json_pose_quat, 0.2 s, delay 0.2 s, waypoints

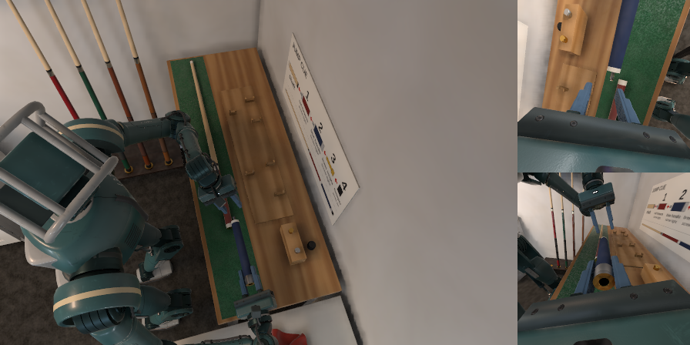R 410 -188 123, 0 100 -9, 94 3 34, 28. L 409 24 138, 37 -29 -88, -92 -3 -38, 42. Base. Camera 325 -412 1217, 16 44 -88, 97 -25 5
{"right": {"position": [0.410, -0.188, 0.123], "rotation": [0.386, -0.424, -0.606, -0.552], "gripper": 0.028}, "left": {"position": [0.409, 0.024, 0.138], "rotation": [0.033, -0.674, 0.696, -0.243], "gripper": 0.042}, "base": [0.000, 0.000, 0.000]}

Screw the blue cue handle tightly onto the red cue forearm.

{"right": {"position": [0.397, -0.213, 0.123], "rotation": [0.381, -0.430, -0.613, -0.543], "gripper": 0.000}, "left": {"position": [0.402, 0.066, 0.116], "rotation": [-0.098, -0.685, 0.692, -0.206]}, "base": [0.000, 0.000, -0.001]}
